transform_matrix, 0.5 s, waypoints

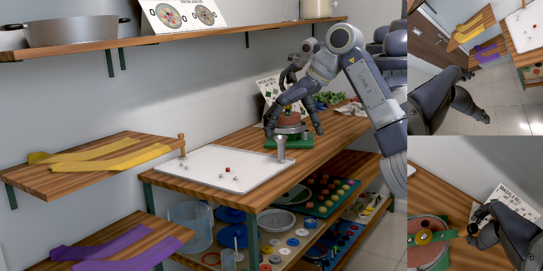R 474 -609 238, -1 1 -100, 87 -50 -1, 36, tips 15 22 124, 23 72 125, 6 72 125, -10 41 60, -22 41 54. L 322 350 308, 0 0 -100, -100 0 0, 96, tips 15 12 123, 21 -106 124, 4 -106 125, -13 -107 122, -28 -104 102. Base. Camera 200 1249 567, 36 -89 -27, -93 -35 -9
right matrix: 0.498 0.867 -0.006 0.474 0.867 -0.498 0.006 -0.609 0.003 -0.008 -1.000 0.238; gripper: 0.036; thumb: 0.015 0.022 0.124; index: 0.023 0.072 0.125; middle: 0.006 0.072 0.125; ring: -0.010 0.041 0.060; little: -0.022 0.041 0.054
left matrix: 0.000 -1.000 -0.003 0.322 -1.000 0.000 -0.001 0.350 0.001 0.003 -1.000 0.308; gripper: 0.096; thumb: 0.015 0.012 0.123; index: 0.021 -0.106 0.124; middle: 0.004 -0.106 0.125; ring: -0.013 -0.107 0.122; little: -0.028 -0.104 0.102
base: 0.000 0.000 0.000

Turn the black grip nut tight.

right matrix: -0.389 0.921 -0.009 0.473 0.921 0.389 0.006 -0.610 0.009 -0.007 -1.000 0.238; gripper: 0.027; thumb: 0.015 0.026 0.125; index: 0.023 0.066 0.125; middle: 0.006 0.069 0.126; ring: -0.010 0.041 0.066; little: -0.021 0.039 0.060
left matrix: 0.000 -1.000 -0.003 0.322 -1.000 0.000 -0.002 0.350 0.002 0.003 -1.000 0.308
base: 0.000 0.000 -0.001
